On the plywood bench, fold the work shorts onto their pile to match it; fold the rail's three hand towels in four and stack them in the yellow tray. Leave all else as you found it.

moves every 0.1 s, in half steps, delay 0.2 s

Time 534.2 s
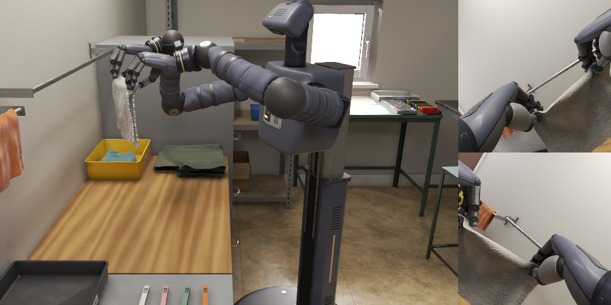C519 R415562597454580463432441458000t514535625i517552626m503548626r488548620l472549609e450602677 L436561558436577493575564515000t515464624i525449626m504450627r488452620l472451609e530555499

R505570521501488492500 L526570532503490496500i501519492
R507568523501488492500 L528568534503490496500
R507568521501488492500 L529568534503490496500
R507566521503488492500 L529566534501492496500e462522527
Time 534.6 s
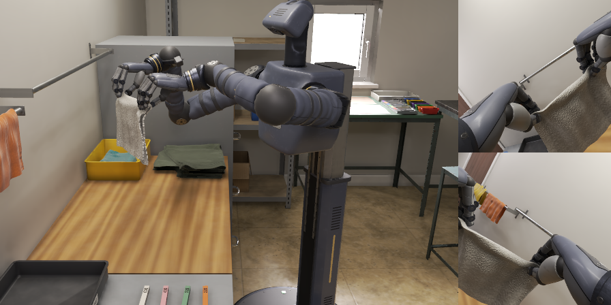C519 R416575600461582459433444452000t514535625i517552626m503548626r488548620l472549609e454611684 L441575564438578492575562521000t513464624i518447626m504450627r488452620l472451609e526558501

R507566521503488494500 L528566534501492496500e462520529
R509564521505488495500 L527564536501492496500e459522531
R511564522505490495500 L527564536501492496500
R511564522505490495500 L529564536501492496500
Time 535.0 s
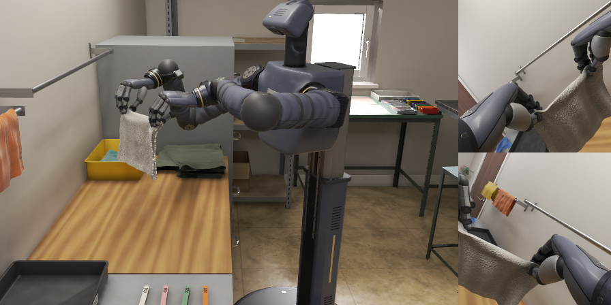C519 R419592605470585457435449444000t514535625i517552626m503548625r488548620l472549609e463620697 L447591572441580488575560528000t515464625i524448626m504450627r488452620l472451609e515565508

R511566522505490493500 L529566536501492496500
R511564522503490492500 L527564538501492496500e457540548
R511564522503490494500e537514540 L527564538501490496500e460538553
R511564522505490495500 L527564538501490496500
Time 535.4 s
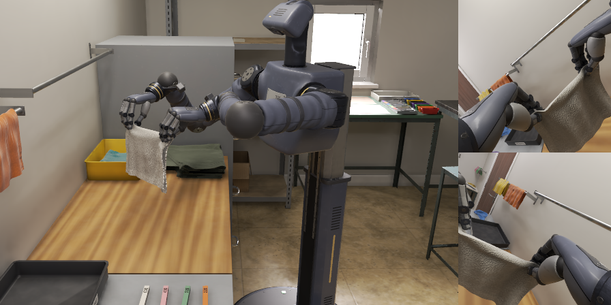C519 R421605610477588458437454437000t515535625i517552626m503548625r488548620l472549609e472624706 L453605580443581485575558533000t515464625i524448626m504450627r488452620l472451609e506573517

R511564522505490495500 L527564538501492496500e463514561
R510550518503492494500 L520550531502494498500e465470560
R508538513503494496500e521502521 L517538523500496498500e472452555
R505520507502496498500 L510520512e485466532
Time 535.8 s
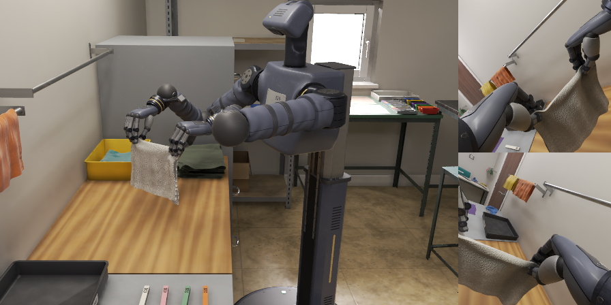C519 R424619614484590459440458432000t515535625i517552626m503548625r488548620l472549609e479626713 L459619588446582482574556538000t515464625i524448626m504450627r488452620l472451609e498576529

L504506503500498498500
hold
hold
hold
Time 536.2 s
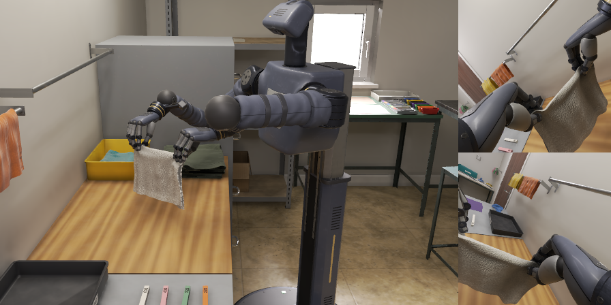C519 R425623616486590459441459430000t515535625i517552626m503548625r488548620l472549609e480626715 L460622590447583481573556540000t515464625i524448626m504450627r488452620l472451609e496572534

hold
hold
R500500500
hold
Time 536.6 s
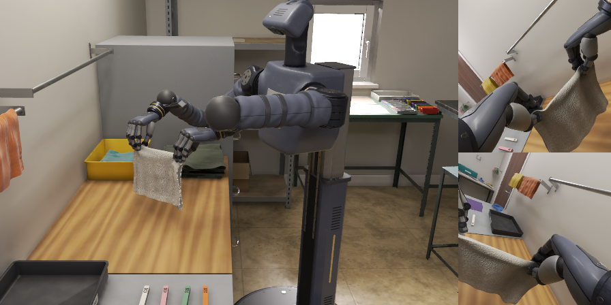C519 R425623616486590459441460430000t515535625i517552626m503548625r488548620l472549609e480626715 L460622590447583482573555540000t515464625i524448626m504450627r488452620l472451609e496572534

hold
hold
hold
hold
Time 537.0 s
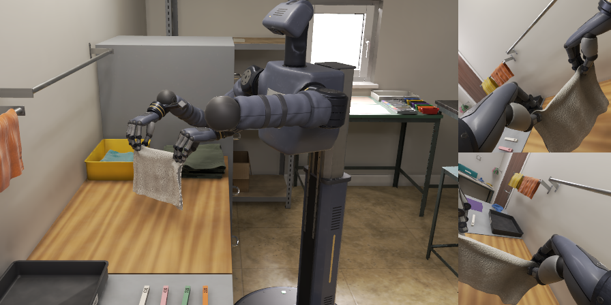C519 R425623616486590459441460430000t515535625i517552626m503548625r488548620l472549609e480626715 L460622590447583482573555540000t515464625i524448626m504450627r488452620l472451609e496572534

hold
hold
hold
hold
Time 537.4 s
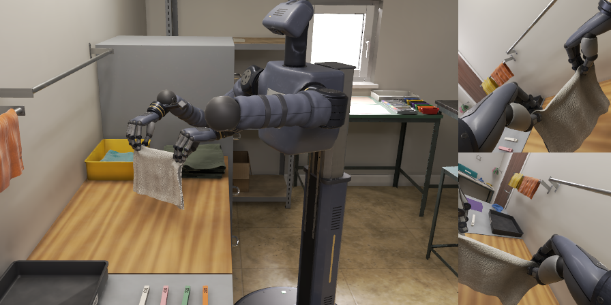C519 R425623616486590459441460430000t515535625i517552626m503548625r488548620l472549609e480626715 L460622590447583482573555540000t515464625i524448626m504450627r488452620l472451609e496572534

hold
hold
hold
hold
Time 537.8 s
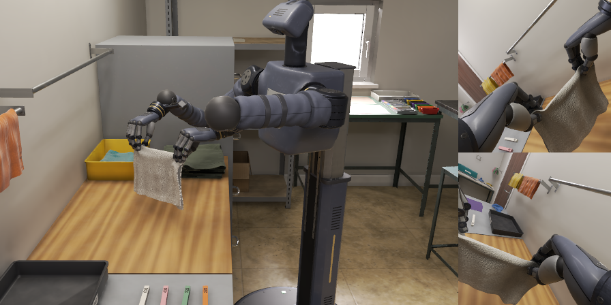C519 R425623616486590459441460430000t515535625i517552626m503548625r488548620l472549609e480626715 L460622590447583482573555540000t515464625i524448626m504450627r488452620l472451609e496572534

hold
hold
hold
hold
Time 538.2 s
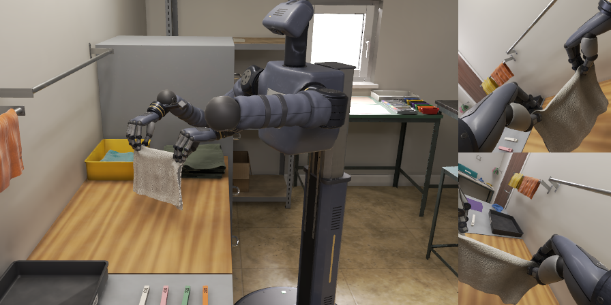C519 R425623616486590459441460430000t515535625i517552626m503548625r488548620l472549609e480626715 L460622590447583482573555540000t515464625i524448626m504450627r488452620l472451609e496572534

R500512500 L502514500
R500528500500498500500 L500530500500498498500
R498544498502496498500 L500544498501496494500
R495550493e508506501 L499552496503494494500e497528506
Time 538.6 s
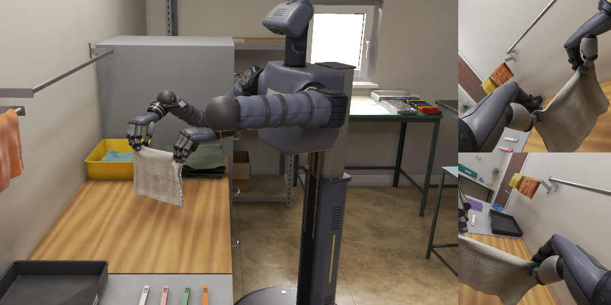C519 R425625616486590459441460430000t515535625i517552626m503548625r488548620l472549609e481627715 L460624590447583482573555540000t515464625i524448626m504450627r488452620l472451609e496574534

R490546486502496498500e508516489 L495548491503494494500
R486538482e501518478 L490540484503496494500
R478530471500496500500 L482530469503496496500
R471524460500496502500 L472524456503496496500
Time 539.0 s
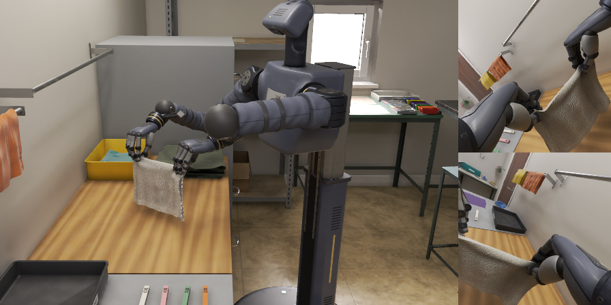C519 R424634614489591460443461427000t515535625i517552626m503548625r488548620l472549609e482630713 L460634589452585481574551544000t515464625i524449626m504450627r488452620l472451609e496579534

R468518453499496504500 L469520451503496494500
R468516453499496504500 L469516451503496494500
R470514457499496504500 L468514453501496496500e516490470
R470514457499496504500 L468514455500496498500
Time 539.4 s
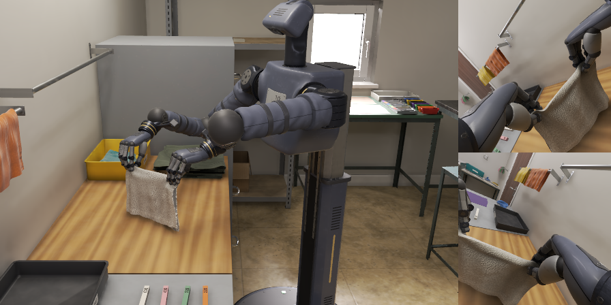C519 R418639605489591460446460426000t515535625i517552626m503548625r488548620l472549609e478633703 L454640581455587481574548547000t515464625i524449626m504450627r488452620l472451609e500580527

R470516457499498504500 L470514455502494498500
R468518457499498504500 L470516453502494498500
R472522458499498504500 L470518453500496498500
R472522458499498506500 L470520455500496498500e513498482
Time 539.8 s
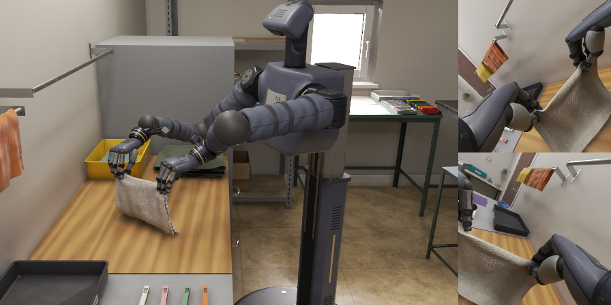C519 R411643596488590459449459425000t515535625i517552626m503548625r488548620l472549609e473634694 L447643571458588480573546550000t515464625i524449626m504450627r488452620l472451609e503579521

R473526462499500506500 L471524460e510502487
R473528462497500506500 L473530460500496500500e507508491
R475536462497498506500 L475534460500496500500
R475534464 L473532460500496500500
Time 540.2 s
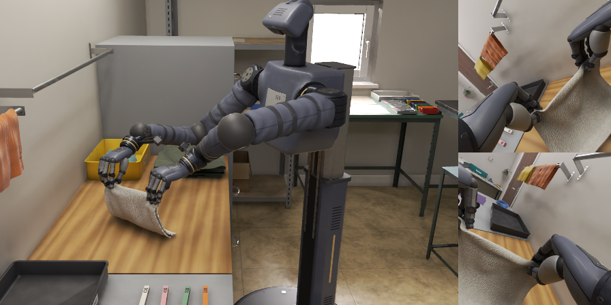C519 R405648587485590459451457424000t515535625i517552626m503548625r488548620l472549609e471634685 L441648562459589480572545552000t515464625i524449626m504450627r488452620l472451609e505580518

R476536466499500504500 L475536462
R476536466 L477538464500498500500
R476538468498498502500 L478538467
R478540471498498502500 L478540467500498500500e502520502
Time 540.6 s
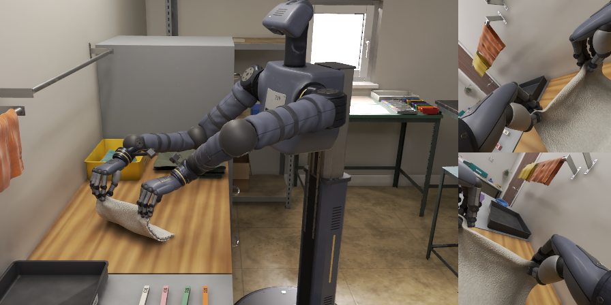C519 R400656579483589457453455424000t515535625i517552626m503548625r488548620l472549609e470634676 L436656555460589479571545554000t515464625i524449626m504450627r488452620l472451609e507585517

R480542471 L480542467500498500500e502518502
R480544471498498502500 L480542469500498500500e499522506
R482546473 L482544471500498500500e501528506
R481544475498498502500 L482544473500498502500e499526510
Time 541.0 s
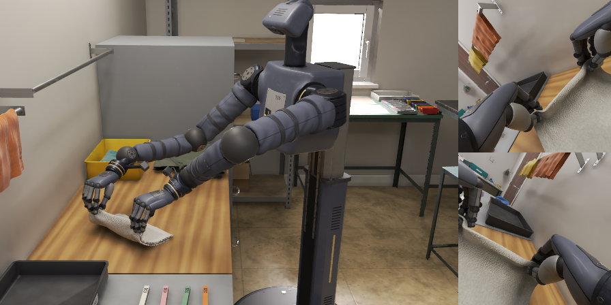C519 R395665572483588456454454424000t515535625i517552626m503548625r488548620l472549609e468633667 L431665548460589478571545555000t515464625i524449626m504450627r488452620l472451609e507589518

R484536482 L487536478500498502500
R490526488 L490526484500498500500
R495514495500500502500 L495514493
hold
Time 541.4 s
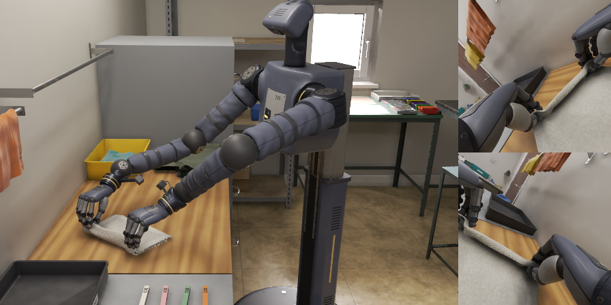C519 R392673568483587454456452424000t515535625i517552626m503548625r488548620l472549609e468632660 L428673543460589478569545556000t515464624i524449626m504450627r488452620l472451609e507593519

hold
L500500498
R498500500
R495494493 L495494493
R491488489m502492496 L492488487t503472489i496517493
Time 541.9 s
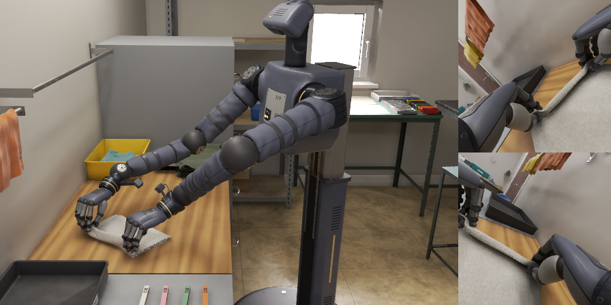C519 R391674567483587454456452424000t515535625i517552626m503548625r488548620l472549609e468631657 L427675542460589478569545556000t515464624i524449626m504450627r488452620l472451609e507595520

R491488489t502522492i503488495m502496497r500502501l500502501 L492488487t503479492i496512495m501506496r500498500l500498500
R493492491t501511497i504496498m501503499r500506501l499506501 L495492489t502489497i499503498m500500497r500495501l500495500
R495496493t499500499i502509500m500512500r500512501l501508500 L497496494t502502499i502490500m500491498r500491501l500489500
R497498495t498501500i501504500m500508500r500507501l500506500 L497498495t502499500i501495500m500496499r500494501l499494500
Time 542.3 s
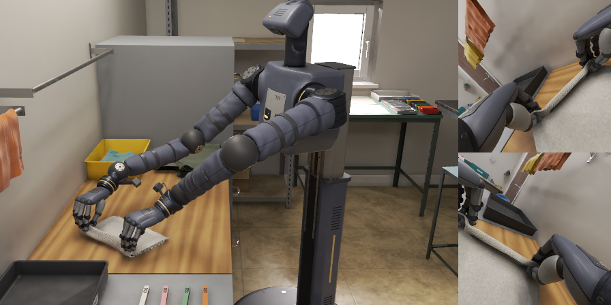C519 R390673565483587454456452424000t516535625i519552626m504549626r488549621l472551609e467630655 L426673540460589478569545556000t513464625i520448626m504449627r488451620l472450609e507593518

R499498496t497494500i501509499m500512500r500510501l500511500 L496498497t501507500i500491498m501490499r500491500l500491500
R499498496t498495500i501505499m500505500r500504500l500507500 L496498497t501505501i499497499m500495500r500494500
R497496494t499492500i500507500m500507500r500508500l500507500 L497496495t500508500i499493499m500492500r500491500l500493500
R497494494t500497500i500503500m500502500r500503500l500504500 L497492494t500504500i500497500m500497500r500495500l501495500
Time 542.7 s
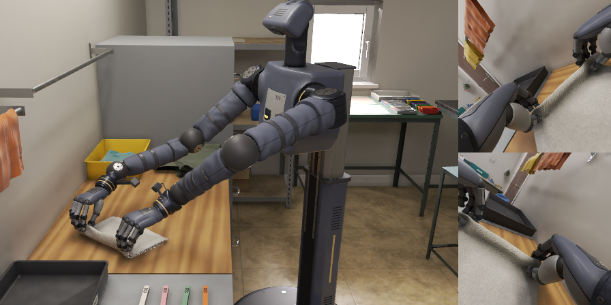C519 R389672564483587454456452424013t515533624i521560625m504561625r488561622l472561610e467629654 L425672539460589477569545556012t515466624i521439625m504440625r488441621l472439609e507593518

R495478491t501494500i500505500m500505500r500506500l500507500 L495478491t500506500i500494500m500494500r500493500l500492500
R493460489t501497500i500503500m500503500l500505500 L493462491t500503500i500497500m500497500r500497500l500495500e499470492
R495450493t501495500i500505500m500505500r500506500l500506500 L495450493t500505500i500495500m500495500r500495500l500494500
R500450498t500497500 L498448498
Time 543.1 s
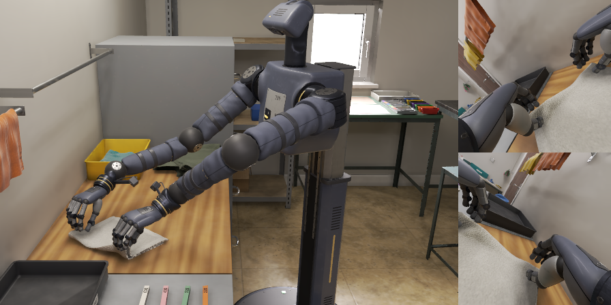C519 R388669563483587454456452424024t515527624i521567625m504567625r488567622l472569610e465626653 L424669537460589477569545556025t515473624i521433625m504433625r488433621l472431609e508590517

R502448502t500496500i500504500m500504500r500504500l500504500 L502448502t500505500i500496500m500496500r500496500l500496500
R501444504t500496500i500503500m500503500l500503500 L503446505t500504500i500497500m500497500r500497500l500497500
R503454506i500503500m500503500r500502500 L505456505m500497500r500497500e503470492
R505466505 L503466505e503474494
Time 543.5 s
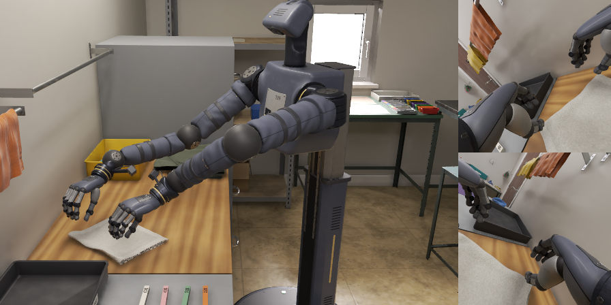C519 R388658562483587454456452424033t515523624i521571625m504571625r488572622l472574610e463625657 L424658537460589477569545556034t515477624i521429625m504429625r488428621l472426609e509583514

R504482503 L501482504e500488498
Le500498500
hold
hold
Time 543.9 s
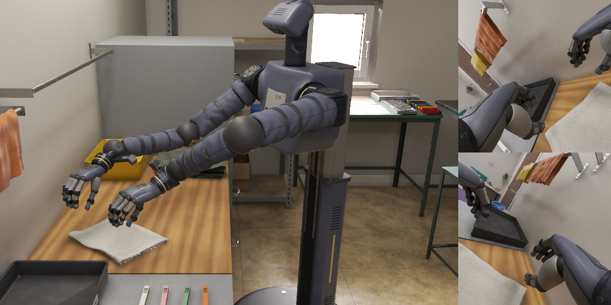C519 R388652563483587454456452424038t515521624i521573625m504574626r488573622l472575610e462625659 L424652538460589477569545556038t515479624i521427625m504426625r488426621l472425609e509580513

hold
hold
R502500498 L502500498
R505500497 L505500497 B501500498
R507500493500498500500 L509500495500498500500 B502500494
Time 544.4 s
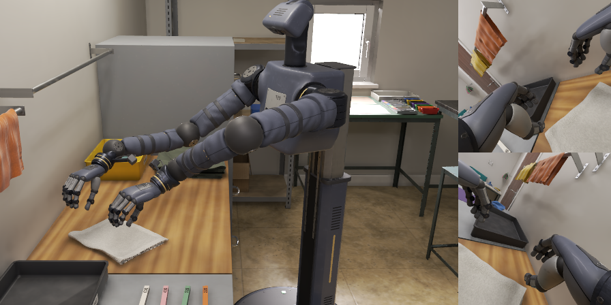C519 R388652563483587454456452424038t515521624i521574625m504574626r488573622l472575610e462624659 L424652538460589477569545556038t515479624i521427625m504426625r488426621l472425609e509580513

R509500493 L511500495 B504500491
R511500491500498500500 L515500496500498500500 B505500488
R516500488500496500500 L519500491500496500500 B506500486
R521500481 L525500483500496500500 B506500483
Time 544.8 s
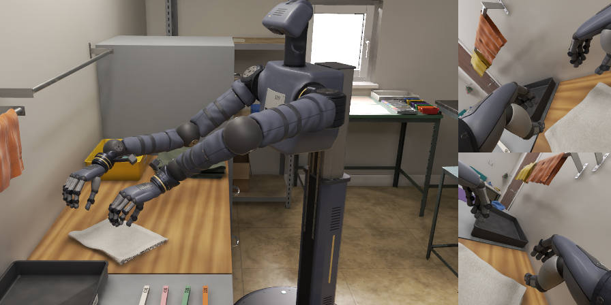C519 R388652564482587455456452425038t515521624i521574625m504574626r488573622l472575610e462625660 L424652539460589478570545556038t515479624i521427625m504426625r488426621l472425609e507580512

R526500473500496500500 L529500480500496500500e514494484 B507500481
R529500468500494500500 L534500476500494500500e514492484 B508500480
R531500464500492500500 L536500471500492500500e519494478 B509500479
R532502460500492500500 L539500469500492500500e524496473 B509500477
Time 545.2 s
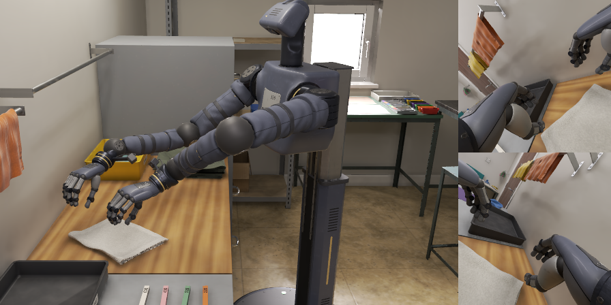C519 R387652567481587455454452425038t515521624i521574625m504574626r488573622l472575610e462626663 L422652542459589479571545554038t515479624i521427625m504426625r488426621l472425609e501579511

R532500456500492500500e501504490 L539498467500492500500e524496473 B509500476
R535498454500492500500e501496480 L541500465500492500500e526496473 B509500476
R535498452500490500500 L545500464500492498500 B509500477
R537498451500490500500 L546500462500490498500 B509500477
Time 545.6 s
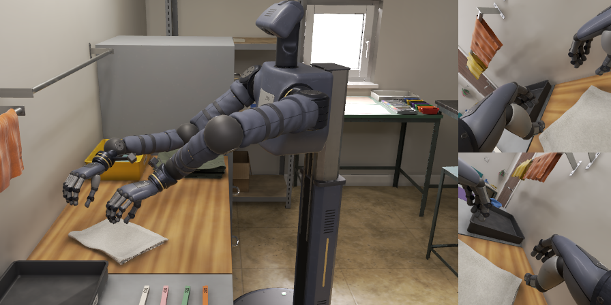C519 R386652569481587455453452426038t515521624i521574625m504574626r488573622l472575610e462626665 L421652543459589479571545554038t515479624i521427625m504426625r488426621l472425609e495578508

R535500450500490500500 L544502462500490500500 B509500478
R533500452500492500500 L540500463500490500500 B508500479
R531500452500492500500 L537500465498492500500e523496477 B508500481
R530498456500492500500 L537500465498492500500e521494481 B507500483
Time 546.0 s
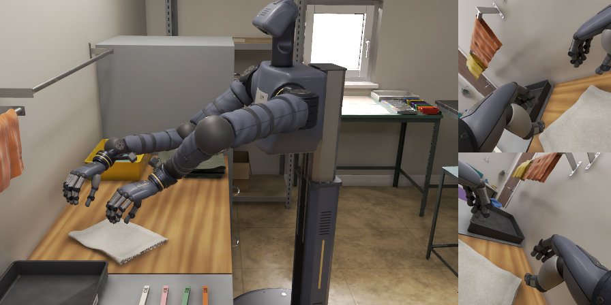C519 R386652569481587455454452426038t515521624i521574625m504574626r488573622l472575610e462626664 L422652543459589479571545554038t515479624i521427625m504426625r488426621l472425609e490578505

R526498459498492500500 L535500469500492500500e521496481 B506500485
R521500463500494500500 L530500470500492500500 B505500487
R521500467500494500500 L526500475500494500500 B504500490
R516498472500494500500 L519498478500496500500 B503500493
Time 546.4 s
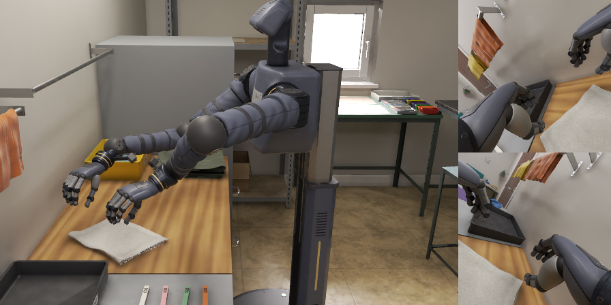C519 R387652567482587455454452425038t515521624i521574625m504574626r488573622l472575610e462626663 L422652541460589478571545554038t515479624i521427625m504426625r488426621l472425609e486577503

R513500478 L515500482500496500500 B502500496
R508498483500496500500 L510498485500496500500
R506500487 L508500489
R504500488 L507500493500498500500
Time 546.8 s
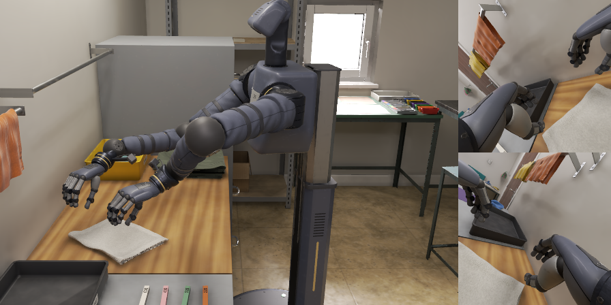C519 R388652565482587455455452425038t515521624i521574625m504574626r488573622l472575610e462625660 L423652539460589478570545556038t515479624i521427625m504426625r488426621l472425609e487577501

R503500492 L505500497
hold
hold
hold
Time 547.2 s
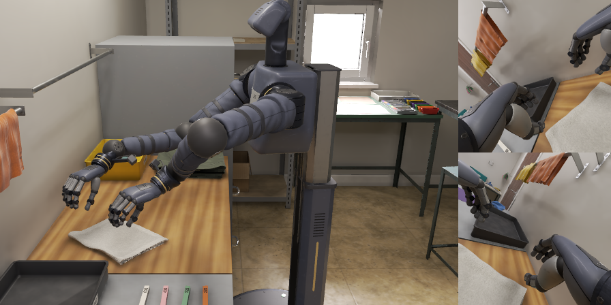C519 R388652562483587454456452424038t515521624i521574625m504574626r488573622l472575610e462624659 L425652538460589477569545556038t515479624i521427625m504426625r488426621l472425609e488578501

R500506500e500506500 L500506500e500506500
R500520500e500522500 L500520500e500522500
R500536500e500538500 L500538500e500538500
R500546500e500544500 L500546500e500546500
R500544500e500542500 L500542500e500544500
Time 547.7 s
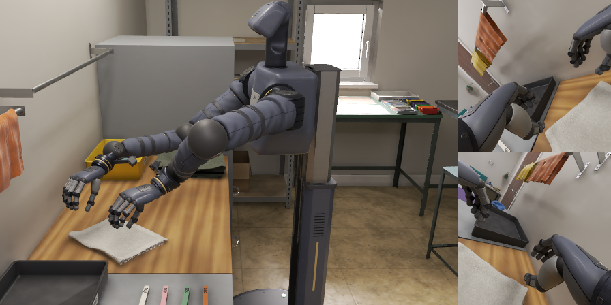C519 R389655562483587454456452424038t515521624i521574625m504574626r488573622l472575610e462629659 L425655537460589477569545556038t515479624i521427625m504426625r488426621l472425609e488582500

R500532500e500534500 L500532500e500534500
R500514500e500520500
Re500504500
hold
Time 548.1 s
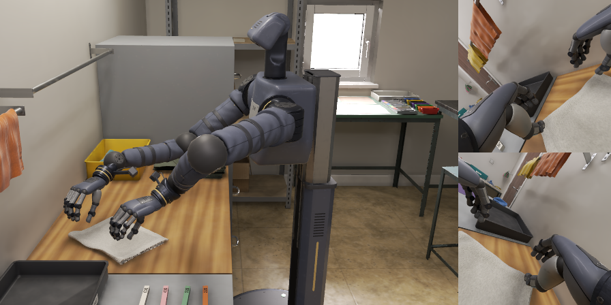C519 R388663562483587454456452424038t515521624i521574625m504574626r488573622l472575610e462636659 L425664537460589477569545556038t515479624i521427625m504426625r488426621l472425609e488589500

hold
hold
R505498509500506498500t500499500r500501500l500501500 L496498501500506498500t500501500i500499500l500499500
R512494516503514496500t500498500i500502500m500502500r500502500l500502500 L490494501503514496500t500502500i500498500m500498500r500498500l500497500e523500481
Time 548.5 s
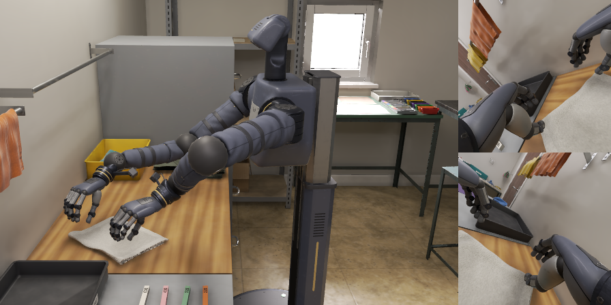C519 R388663562483587454456452424038t515521624i521574625m504574626r488573622l472575610e462636659 L425663537460589477569545556038t515479624i521427625m504426625r488426621l472425609e488589500

R519490525503522492500 L484488500505524495500e541502469
R522486527503528490500t500497500i500503500m500503500r500503500l500503500 L482486499505530495500t500503500i500497500m500497500r500497500l500497500e549502465
R522488529503532490500 L480486499505532495500e549498467
R522490527503534490500t500497500i500502500m500502500r500503500l500503500 L478490501505534493500t500503500i500497500m500498500r500498500l500498500e547498470
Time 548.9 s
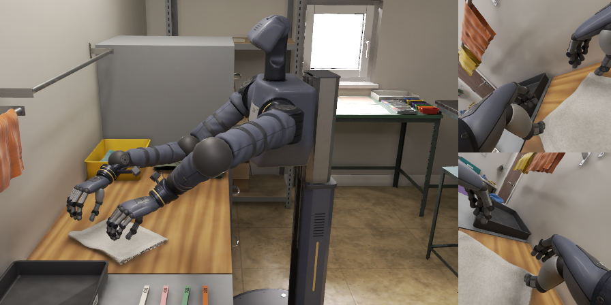C519 R391662566481589458445455429041t515519624i521575625m504575626r488575622l472577610e465641664 L422662538461591484577542548041t515481624i521425625m504425625r488424621l472422610e495589495

R523490525505534491500 L477490503505534493500
R523490523505534491500t500497500i500502500m500502500r500503500l500503500e527524492 L479490503507534493500t500503500i500498500m500498500r500498500l500498500
R523492521505532491500r500502500e519514497 L482492501507532493500m500498500r500498500
R524496519505532491500t500497500i500503500m500503500r500502500l500502500e510508499 L481494503505532493500t500503500i500497500m500497500r500497500l500497500
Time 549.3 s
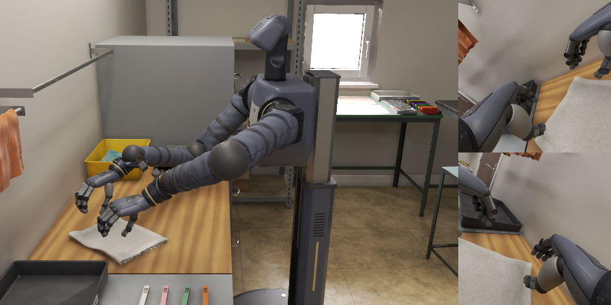C519 R396660572478591466427461444046t515516624i521577625m504578626r488578622l472580610e472648663 L417660539463593497589536529047t515484624i521422625m504422625r488422621l472420610e503587490

R524496514503532490500e503502496 L481496503505534495500
R523498511503532490500t500497500i500503500m500503500r500502500l500502500e499498494 L481496503505534493500t500503500i500497500m500497500r500497500l500497500
R523498505505532491500r500502500e495492489 L483498504505532493500e502486500
R524498501503532490500i500502500m500502500r500503500l500502500e492490485 L485498506505532493500i500498500m500498500r500498500l500498500e495488503
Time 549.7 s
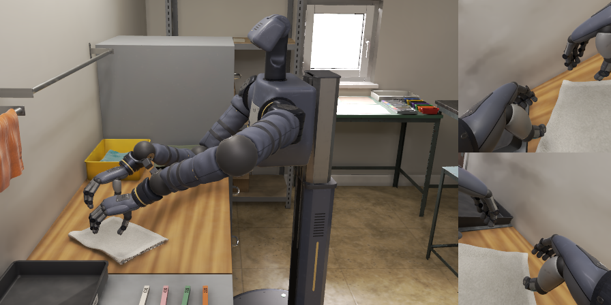C519 R401659576477594473413468462052t515513624i521580625m504581626r488581622l472583610e473649663 L414659540469595509595530507052t515487624i521419625m504419625r488419621l472417610e505583489

R524500499501530492500r500502500e490490486 L487502508503534492500e484478510
R524502499499528492500t500498500i500502500m500502500r500502500l500502500e490490488 L484502510501534492500t500502500i500498500m500498500r500498500l500499500e469460520
R524504501499526492500e491488489 L484502510499534494500
R522504501499524492500e491488489 L485502508497530494500
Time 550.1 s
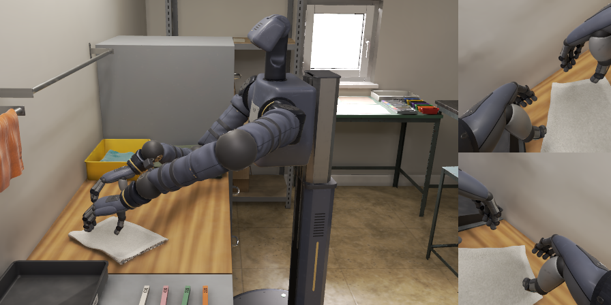C519 R406659577477595480405474483056t515511624i521582625m504583626r488583622l472585610e472647660 L411659541478596518596525485056t515489624i521417625m504417625r488417621l472414610e502578492

R514502500499516496500e493492491 L491500505497518495500
R506502499500506498500
L502502498500502500500
hold
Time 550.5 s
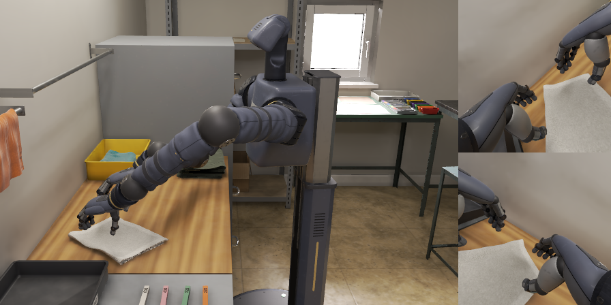C519 R410659577479596482402478498059t514510624i521584625m504584626r488584622l472587610e471646659 L408659543485597519592521468059t514490624i521416625m504416625r488416621l472414610e494569498

L500500500
hold
hold
hold
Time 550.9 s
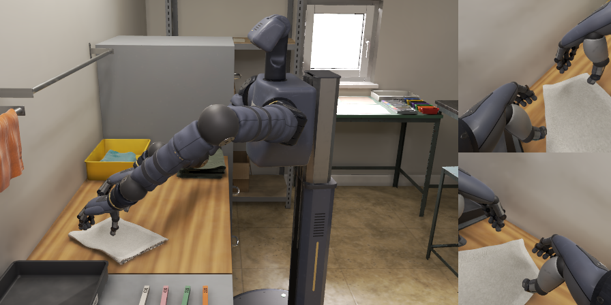C519 R410659577479596483402478497059t514510624i521584625m504584626r488584622l472587610e471646658 L409659542485597520592521467059t514490624i521416625m504416625r488416621l472414610e494569498

hold
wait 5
Rt501499500i500501500m500501500r500501500l500501500 Lt501501500i500499500m500499500r500499500l500499500
R510502499498508498500e497496495 L495504505500510498500e503524492
R520506499499520494500t500498500i500502500m500502500r500502500l500501500e493490489 L490508511499524494500t500502500i500498500m500498500r500498500l500498500e504552486
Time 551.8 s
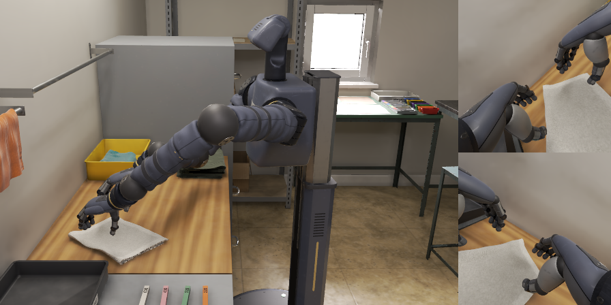C519 R410659577479596483402478497059t514510624i521584625m504584626r488584622l472587610e471646658 L408659543485597520592521467059t514490624i521416625m504416625r488416621l472414610e494569498

R525510495499526492500e493486481 L486514510495536489500
R525514493499526492500t500498500i500502500m500502500r500502500l500501500e493486479 L487524504492544485500t500502500i500498500m500498500r500498500l500498500
R525516493499526492500e495486479 L489536494486546482500
R525514491497526492500t500498500i500502500m500502500r500502500l500502499e495484475 L487540490484542482500t500502500i500498500m500498500r500498500
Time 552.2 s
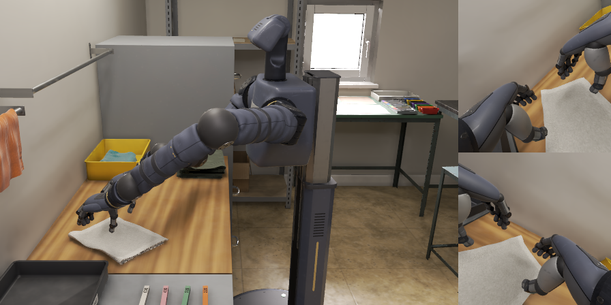C519 R414661577481597484402483511063t515508624i521586625m504586626r488586622l472588610e469643655 L407658547486596525587524457063t515492624i521414625m504414625r488414621l472411609e493576497

R526518489497526492500e496484471 L490528501491536489500l500498499
R526518488499526492500t500498500r500502500e498484469 L490514517497534494500t500502500
R524514489499522494500r500501500e500486472 L494514515497528494500
R518510490499518496500e501490478 L494510511499522496500
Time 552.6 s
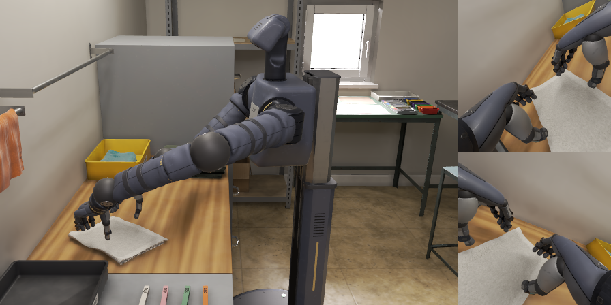C519 R420665574484598486405489530066t515506624i522587625m504588625r488588622l473587610e469640650 L405665547503598519572511432066t515494624i521412625m504412625r488412621l473412610e487588501

R509508495e500494488 L497508506500512498500
R504502499500502498500 L500502502500504500500
L502500502
hold
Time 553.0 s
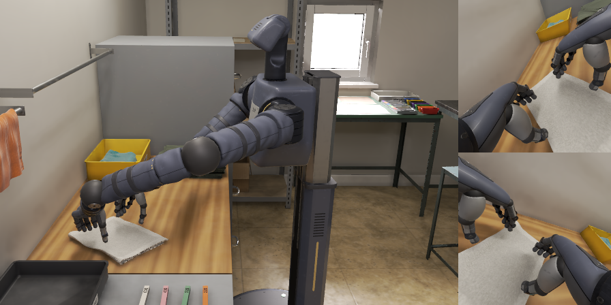C519 R423667573485598487409491540067t515505624i522588625m504588625r488589622l473587610e469639647 L404667548509598518563509423067t515494624i521412625m504412625r488412621l473413610e483591505

R500500500
hold
hold
L498500502
hold
